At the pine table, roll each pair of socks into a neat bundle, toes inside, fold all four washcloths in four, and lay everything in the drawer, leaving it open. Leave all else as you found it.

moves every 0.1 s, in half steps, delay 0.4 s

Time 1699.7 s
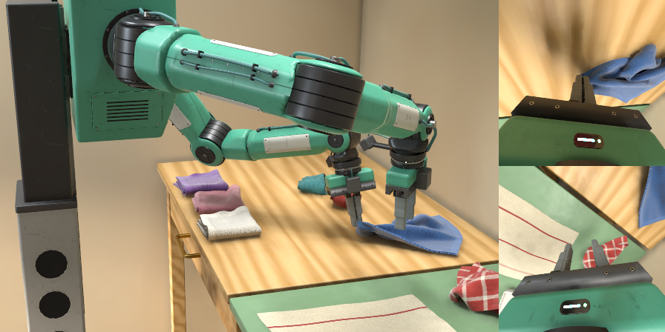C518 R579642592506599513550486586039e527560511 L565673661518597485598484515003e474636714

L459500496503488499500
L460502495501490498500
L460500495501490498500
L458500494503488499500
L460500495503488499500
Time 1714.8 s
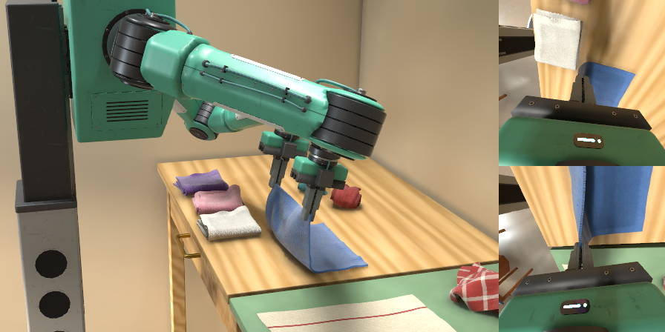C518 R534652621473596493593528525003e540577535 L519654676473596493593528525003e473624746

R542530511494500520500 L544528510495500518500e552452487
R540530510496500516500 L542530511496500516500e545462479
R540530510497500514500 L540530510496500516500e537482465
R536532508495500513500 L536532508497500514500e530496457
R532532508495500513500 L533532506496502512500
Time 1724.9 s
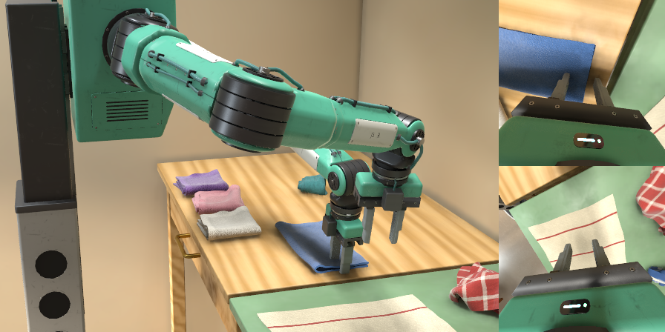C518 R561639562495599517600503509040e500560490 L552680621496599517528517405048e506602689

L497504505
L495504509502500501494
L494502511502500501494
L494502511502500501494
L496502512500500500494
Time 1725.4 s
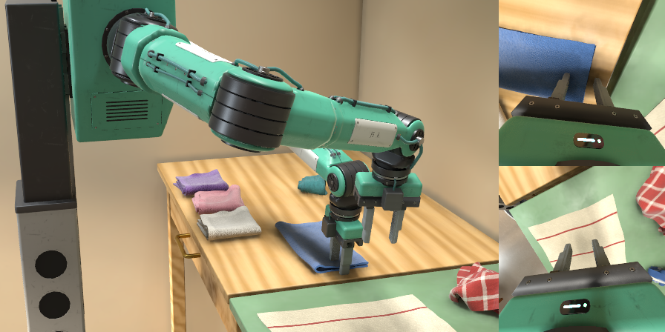C518 R561639562495599517600503509040e500560490 L551681621496599516528516405041e506602689

L496502512501500498494
L495500509503500499494
L495500509502500501494
L496502507500500500494
L496502507498498499494
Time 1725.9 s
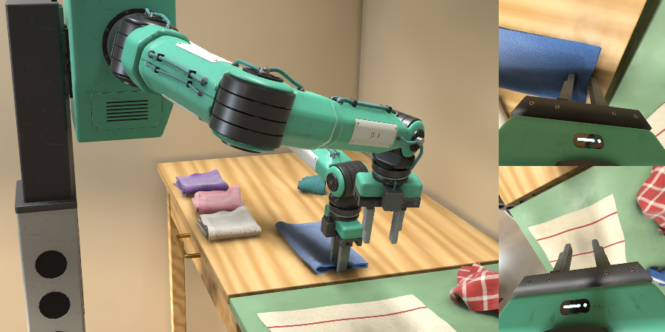C518 R561639562495599517600503509040e500560490 L551681623496599516528517405027e506603691

L496502507498498499494
L495504509500500500494
L495504509
L495502509500500500496
L497502510
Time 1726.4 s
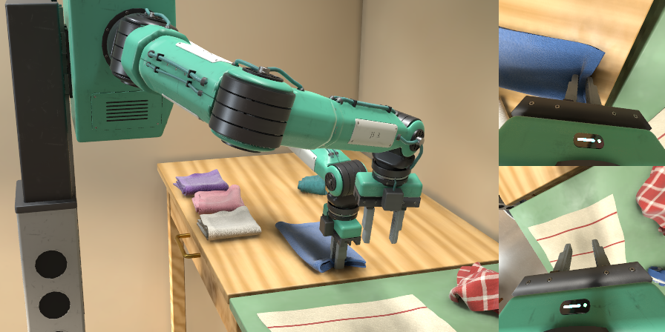C518 R561639562495599517600503509040e500560490 L551681624496598517528517406015e506603692

hold
L497502505
L497502505500500500497
L497504505500500500497
L498504504500500500497
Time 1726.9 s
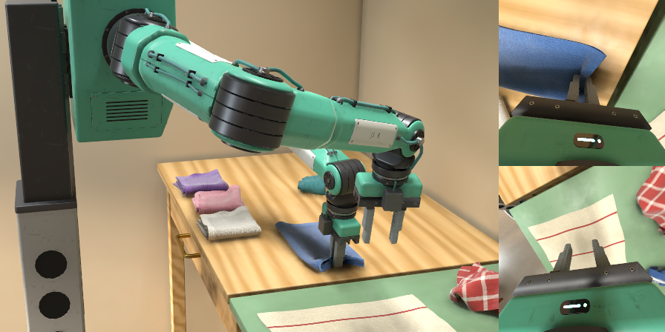C518 R561639562495599517600503509040e500560490 L550681625496598517528518406011e506603694

L498502504500500500504
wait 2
L496490507496502500500
L496474512
L494466515496502500504
L493464517496502500500
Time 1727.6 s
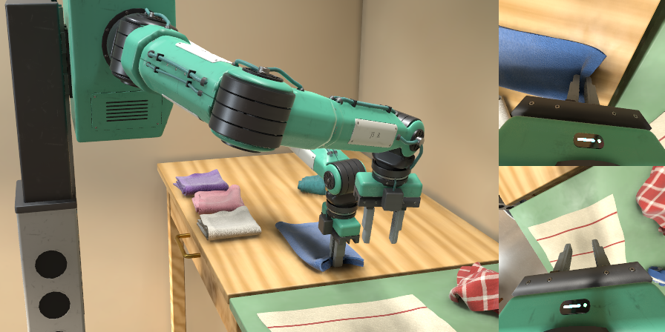C518 R561639562495599517600503509040e500560490 L550680626496598517528518406011e506603694

L492464519494502499500
L491464520493502501500
L491464522491500500500
L491464525490500497500
L491464529488500496500
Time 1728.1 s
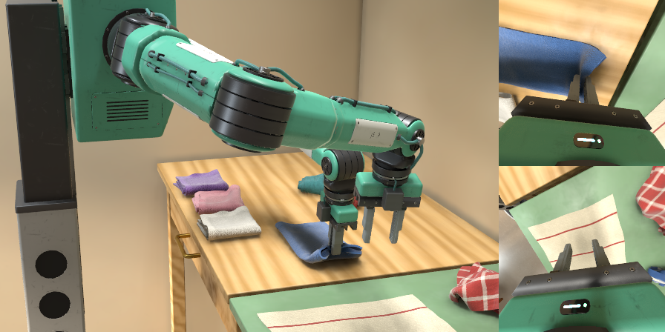C518 R561639562495599517600503509040e500560490 L549673629497599513526513404009e507601703

L489464533488500498500e496490559
L489464537488500498500e494488562
L487466536488500498500
L491478525
hold
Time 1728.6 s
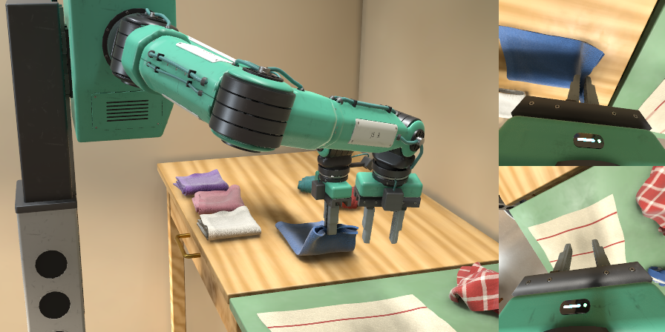C518 R561639562495599517600503509040e500560490 L547664635499600504526505404009e506600714

hold
hold
hold
hold
L496500503
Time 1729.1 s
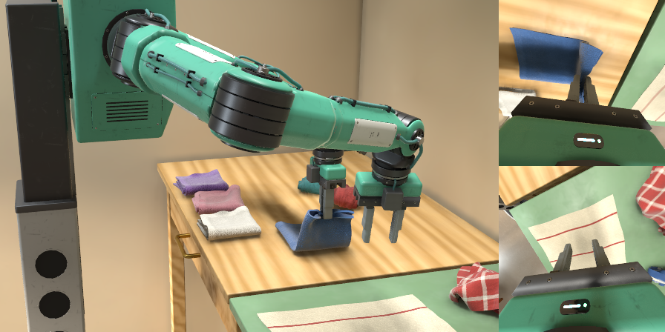C518 R561639562495599517600503509040e500561489 L546659641500600498526498403009e505598726

L496500503
hold
hold
hold
L494490515490500497500
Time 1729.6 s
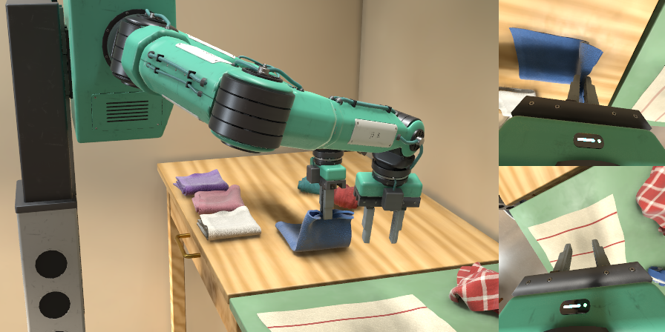C518 R561639562495599517600503509040e500561489 L546659641500600498526498403009e505598726

L489482530483500493500
L487482538479500493500
L486486535479500493500
L487492534479500493500
L488496535479500493500
L487500536478500495500
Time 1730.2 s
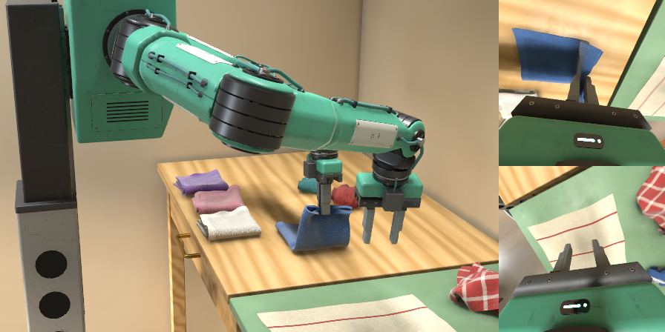C518 R561639562495599517600503509040e500561490 L544657645503599490526490404009e502599732

L487504536476500494500
L487512538476500494500
L488516539474500493500e442514553
L487518536474500493500
L488522535476500494500
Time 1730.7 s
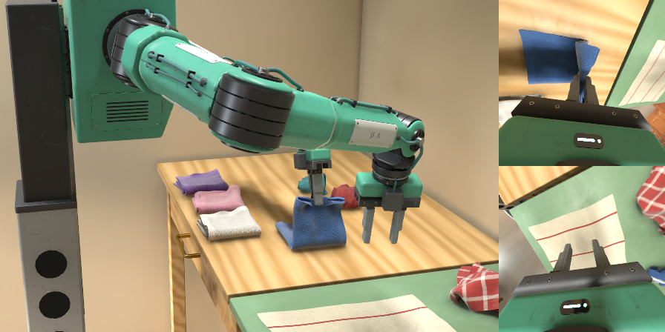C518 R561639562495599517600503509040e500561489 L541657655509594468525467409009e487604752

L489524533478500495500
L490526531480500494500
L489530530482500495500
L491534529484500496500
L493532526484500496500
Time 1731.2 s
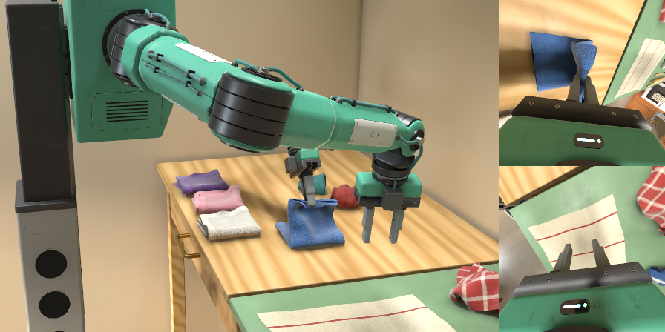C518 R561639562495599517600503509040e500561489 L539662664514585450522448418010e474607763

L491526520484500496500
L491520520488498496500
L493516517493498496500
L495514513496500498500
L495514513496500500500
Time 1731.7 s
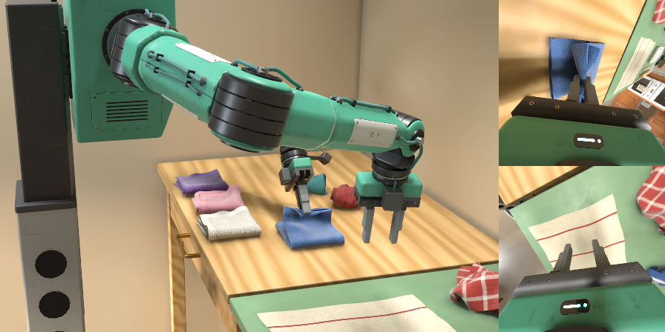C518 R561639562495599517600503509040e500561489 L536671672517575436519434428010e460612769

L494510511496500500500
L495506509496500498500
hold
L497500501
hold
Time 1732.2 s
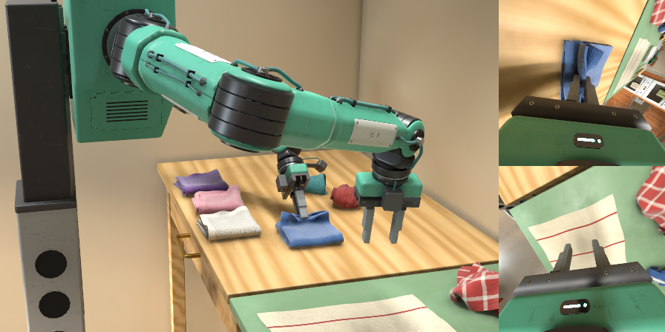C518 R561639562495599517600503509040e500561489 L535675675519571432519430431010e455614770

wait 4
L498496499
hold
hold
hold
L498498499499500502508
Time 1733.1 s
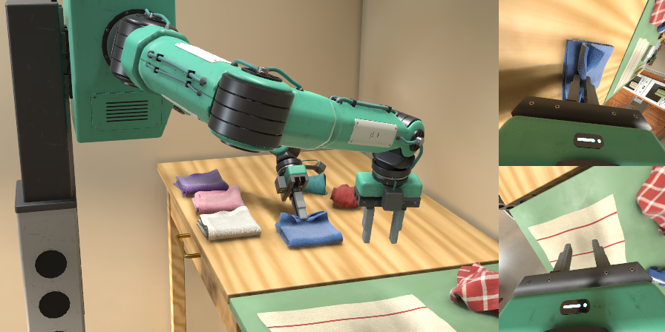C518 R561639562495599517600503509040e500561489 L535676676519571432518429432010e454614770

L498496499499500502510
L498494499500502500506
L498492499500502500505
hold
L499494502498500499510
L499494502
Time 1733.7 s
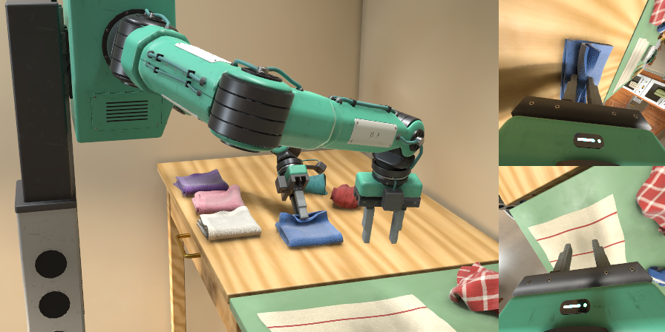C518 R561639562495599517600503509040e500561489 L535675675518571432519429432020e455614770

L497494501500500500500
L495494504
L495496509502500501500
L494496515
L494494520502500501500
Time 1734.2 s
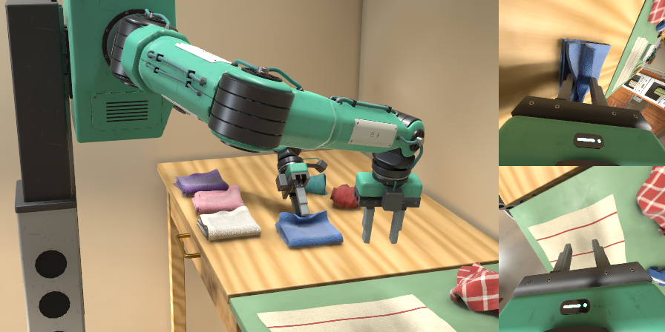C518 R561639562495599517600503509040e500561489 L535674675518570431518429432033e455614770

L493494521503500499500
L491492520504500500500e498484512
L492488519506500501500
L495480518508500502500
L494474515510500503500
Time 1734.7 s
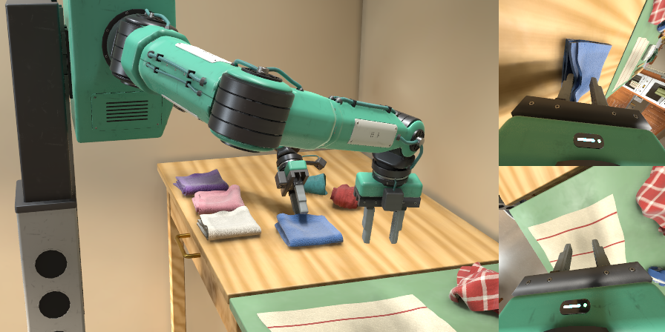C518 R561639562495599517600503509040e500561489 L534673678518571432519430431033e454612772

L493470512512500504503
L495468509511496501500
L494468508512492499500
L490466506512488499500
L488464505513486498503
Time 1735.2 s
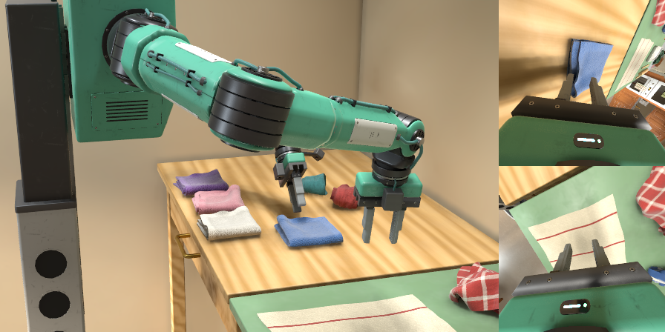C518 R561639562495599517600503509040e500561490 L533668683516576438520436426033e454606776

L485462503513486498500
L483460502513486498500
L482456500511486497500
L480458499510486498500e506486506
L487474500507492499500
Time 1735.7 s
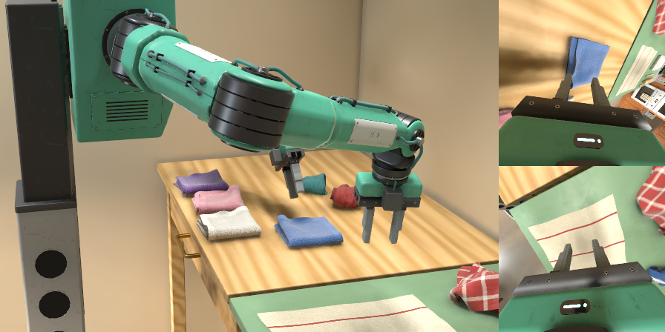C518 R561639562495599517600503509040e500561490 L531659684522583449527444422039e454602779

hold
L498498499500500500500
hold
hold
hold
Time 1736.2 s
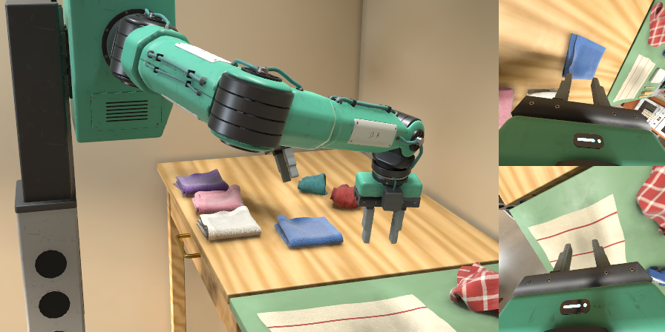C518 R561639562495599517600503509040e500561490 L528650684529587459535451420039e455599780

hold
B497500500
B489501500
L495498502 B478502500
B466503499
B455504499
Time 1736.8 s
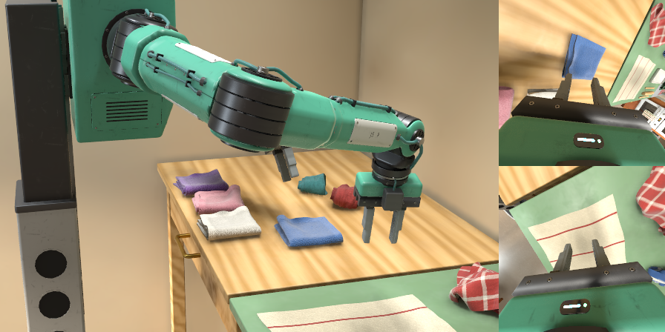C518 R561639562495599516600503509040e499561489 L528650684528587459535451420039e454599780

B446505499
B440505499
B437505499
B435506499
B436506498
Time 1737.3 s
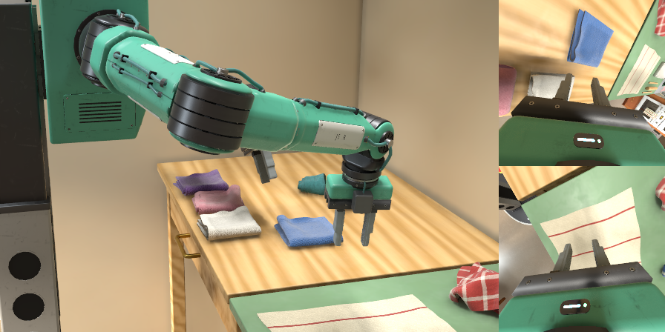C518 R541639558495599517600503509040e479560485 L508650680528587459535451420039e435599776

B440506498
B445505499
B452504499
B462503499
R502500501 B473502500
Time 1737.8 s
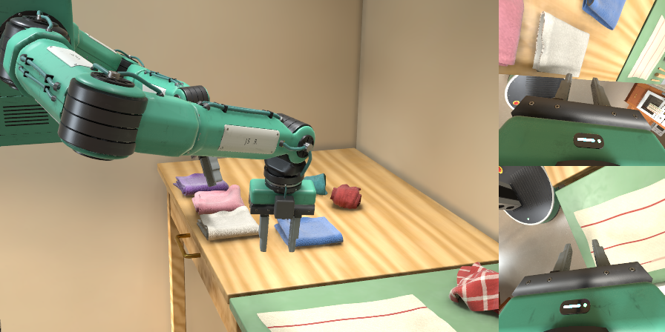C518 R507639551496599517600503508040e445561479 L474650674528586459534450420039e402599770

B485501500
hold
hold
hold
hold
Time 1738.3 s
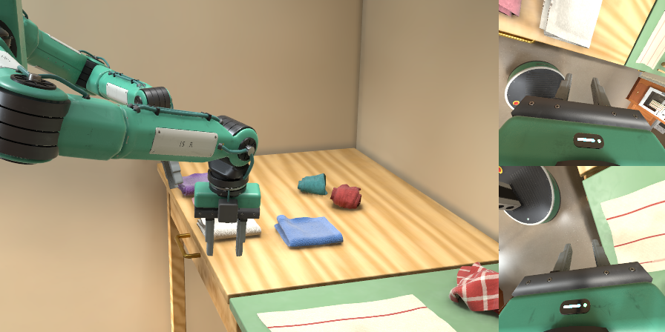C518 R489639548496599517600503508040e427561476 L456650670528586458534450420039e385599766

hold
hold
hold
hold
hold
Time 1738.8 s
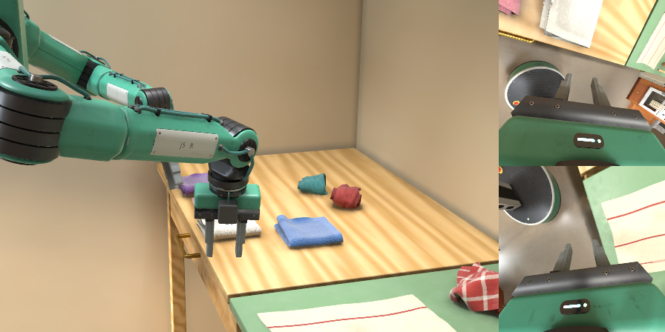C518 R489639548496599517600503508040e427561476 L457650670528587458534451420039e385599767

hold
L489500508508508493500
L481502515516514486500
L479502518520516483500
L478504520522516484500
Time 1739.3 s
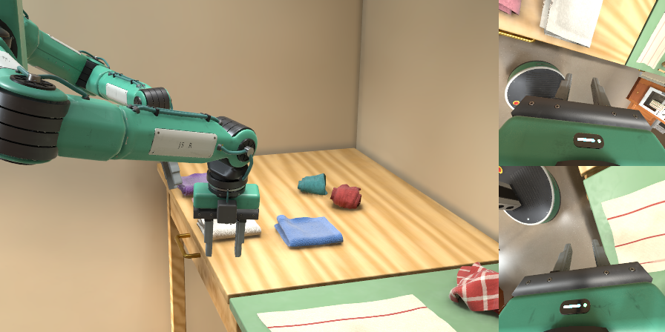C518 R489639548496599517600503508040e427561476 L457650670528587458534451420039e385599767

L479506518522516484500
L480506517522518484500
L480508517521518486500
L482508517519516485500
L481512519520516483500
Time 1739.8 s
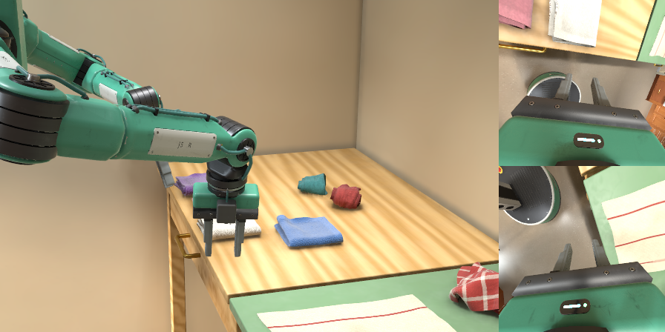C518 R489639548496599517600503508040e427561476 L452651674535589470516463408039e382598769

L482512517520516483500
L483512516522516484500
L484512517522516484500
L484514517521518486500
L484514517519518485500
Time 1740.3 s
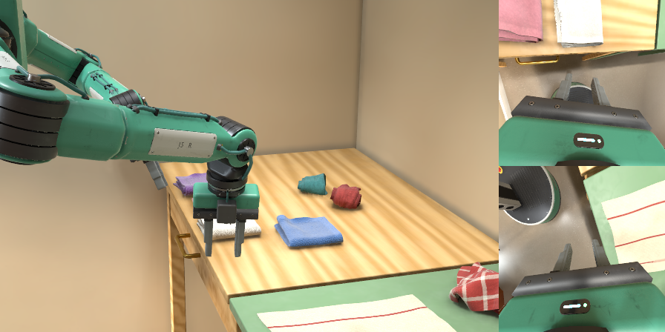C518 R489639548496599517600503508040e427561476 L448654678542588480498479402039e379597770

L485514515520516483500e489500503
L485514515520516483500e492500502
L488514514520516483500
L487516516520516483500
L489516517522516484500
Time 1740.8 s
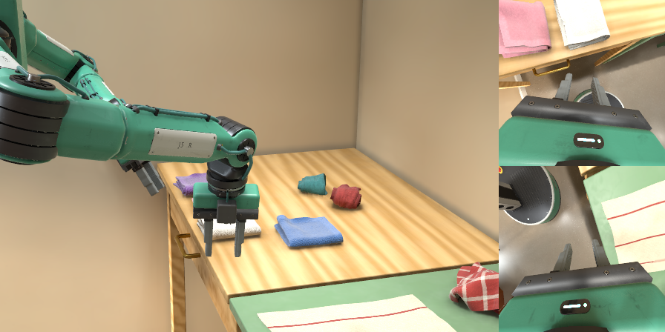C518 R489639548496599517600503508040e427561476 L444658683552585490481500402039e376598771

L489518517521516486500
L492518516519516485500
L492518514520516483500
L492518514524516485500
L492518514524516490500
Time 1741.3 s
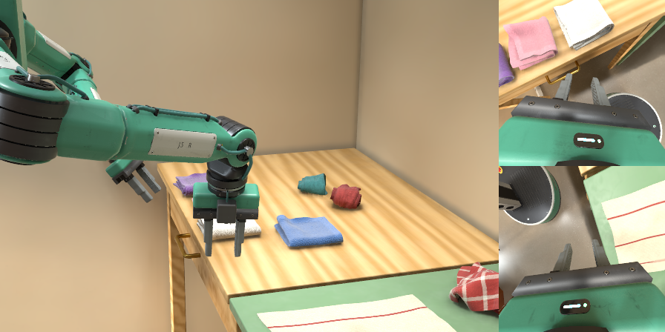C518 R489639548496599517600503508040e427561476 L441663687564577497466525409039e371599771

L495520513524514493500
L495522513526512493500
L495522513528512494500e512510490
L494524515528512494500e514508491
L494526515528512494500e512510490
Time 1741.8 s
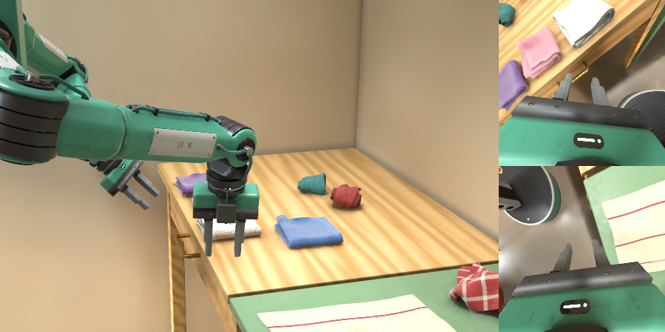C518 R489639548496599517600503508040e427561476 L439668691572570503457547423039e369601771

L495530513528512494500
L495530513528512494500
L495532513528512494500
L494532511526510493500
L494534511526512493500
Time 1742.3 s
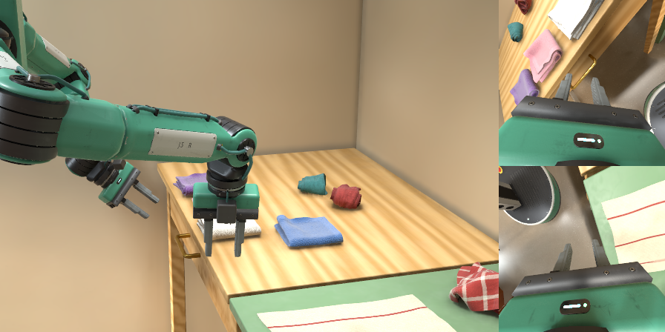C518 R489639548496599517600503508040e427561476 L439676694576564512452567443039e371604769

L493534512528512494500
L496536512528512494500e516516483
L496536512528512494500e517518482
L497534510525510495500e514518482
L494522506515506497500
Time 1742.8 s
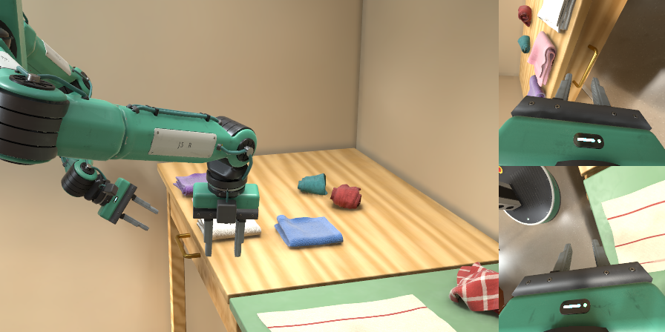C518 R489639548496599517600503508040e427561476 L438685697581556519451581468039e373609765

hold
hold
hold
L512512507
L527526512501500498496
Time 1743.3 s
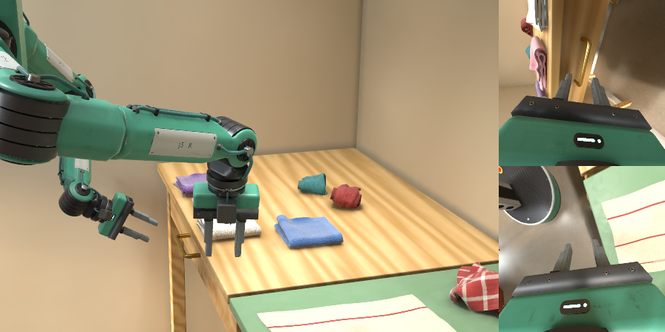C518 R489639548496599517600503508040e427561476 L437692699584549522452587487039e375613762

L534530513502500496500
L530526511502500496496
L527524510502500496500
L524522510
L522518509499498497500e516504488
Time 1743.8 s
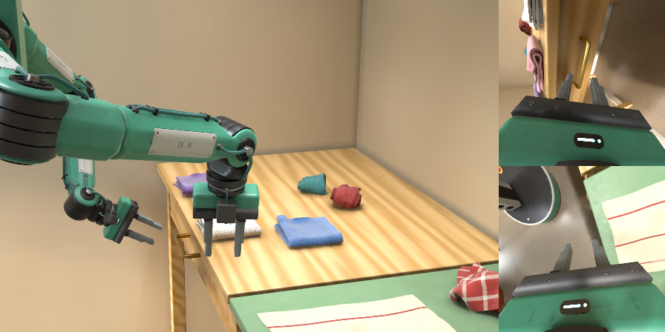C518 R489639548496599517600503508040e427561476 L442696701584548523453588487035e377614760

L521514507499498497500
L521512507501500498500
L520512506500500500497
L518510505500500500500
L515510506
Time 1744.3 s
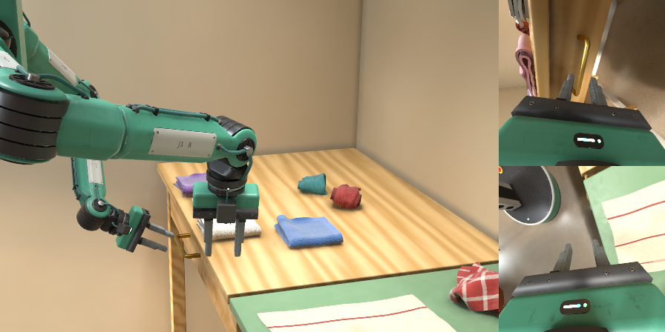C518 R489639548496599517600503508040e427560476 L449702704586546524456589488031e380616757

L515508506
L515506506
L512504504
L510502503
hold
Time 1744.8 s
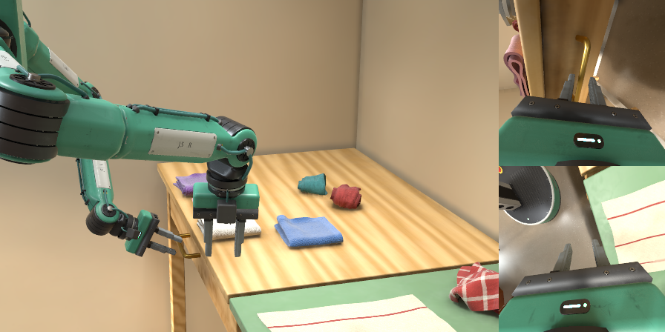C518 R489639548496599517600503508040e427560476 L454705705586546524456589488028e382617755

hold
hold
L499500502500500500491
L501500503500500500482
L502500501
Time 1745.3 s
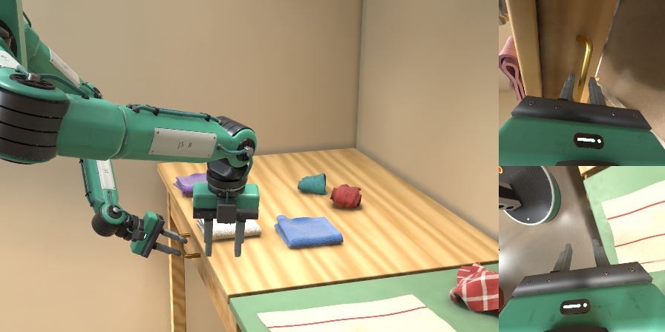C518 R489639548496599517600503508040e427560476 L457706706586546524456589488028e383617754

L500502500498502499494
L502502501498502499494
L502502501498502499494
hold
hold
L502502501500500500500
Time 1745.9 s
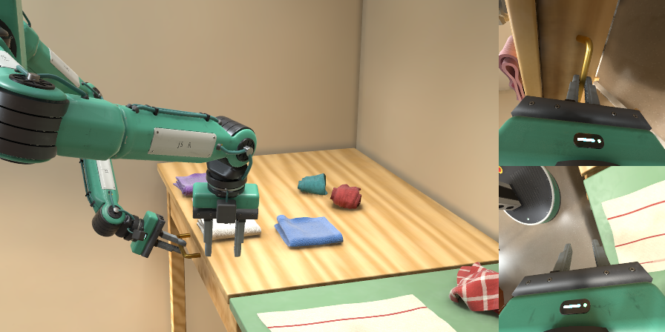C518 R489639548496599517600503508040e427560476 L457706706586545524456589488012e383617754

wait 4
L496502500
L486502497
L474502493
L464502490
L455502487
L452502488
L455502487
L456500488
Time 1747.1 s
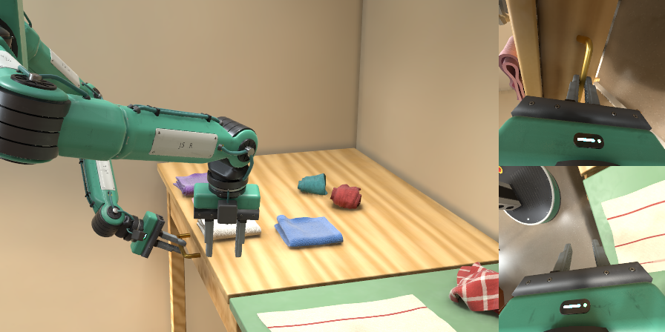C518 R490639548495599517600503508040e427560476 L456706706586544523457590489012e382618755

L458500489
L458500489
L456500488
L456500490
L456500490
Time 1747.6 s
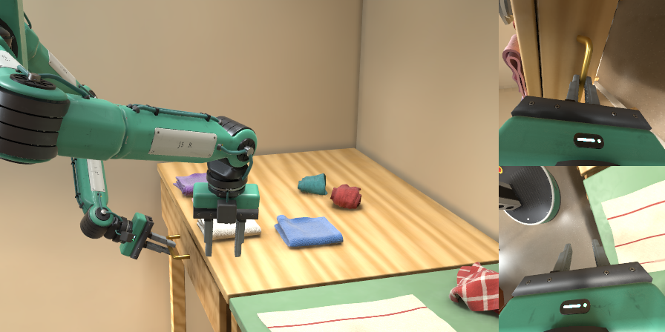C518 R489639548496599517600503508040e427560476 L449706703586544524457590489012e378619755

L456500488
L456500488
L456500488
L456500490
L457500491
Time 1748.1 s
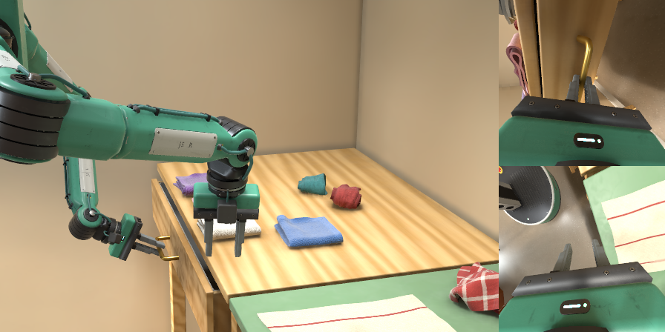C518 R489639548496599517600503508040e427560476 L442706702586544524457590489012e375620755

L457500491
L457500491
L456500490
L457500491498500504500
L456500490
